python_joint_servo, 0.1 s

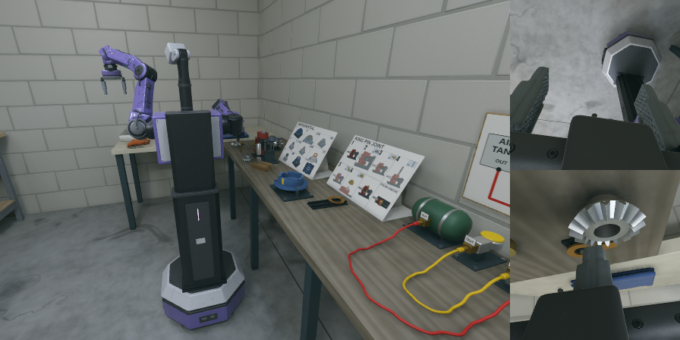R joints 107 -10 -45 64 96 -39 136, 729 -408 72, 59 -9 -80, 13 99 -1, 0. L joints 162 -16 -53 75 74 -133 5, 416 396 484, 0 0 -100, 0 -100 0, 94. Torso joints 700. Base. Camera -1334 30 556, 91 -26 -34, -27 -96 -1
right.servo_j([1.861, -0.169, -0.779, 1.126, 1.671, -0.686, 2.376])
right.gripper.move(0.000)
left.servo_j([2.821, -0.284, -0.918, 1.305, 1.292, -2.315, 0.095])
left.gripper.move(0.094)
torso.move(0.700)
base.move(0.000, 0.000, 0.000)

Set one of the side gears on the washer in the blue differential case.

right.servo_j([1.815, -0.148, -0.756, 1.052, 1.671, -0.688, 2.342])
left.servo_j([2.822, -0.285, -0.918, 1.307, 1.291, -2.315, 0.095])
